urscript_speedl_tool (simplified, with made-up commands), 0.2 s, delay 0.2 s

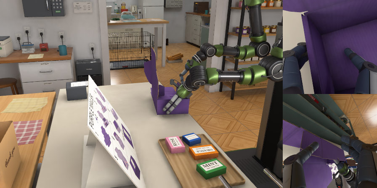R 273 481 1417, -26 81 -53, 89 -2 -46, 53, tips 0 -36 146, 12 34 146, -12 35 146. L 129 518 1159, -62 79 4, 26 16 95, 69, tips 0 44 146, 12 -42 146, -12 -43 147. Base. Camera 545, 0 36 93, 100 1 0

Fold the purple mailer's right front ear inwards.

right: speedl(in_tool([-0.147, -0.018, 0.102, 0.00, 0.00, 0.00]), a=5)
right: rq_move(164)
right: set_thumb([0.000, 0.033, -0.003])
right: set_index([0.000, -0.027, 0.000])
right: set_middle([0.000, -0.020, 0.000])
left: speedl(in_tool([0.000, -0.001, 0.002, 0.00, 0.00, 0.00]), a=5)
left: rq_move(117)
left: set_thumb([0.000, 0.000, 0.000])
left: set_index([0.000, 0.000, 0.000])
left: set_middle([0.000, 0.000, 0.000])
set_base([0.000, 0.000, 0.00])
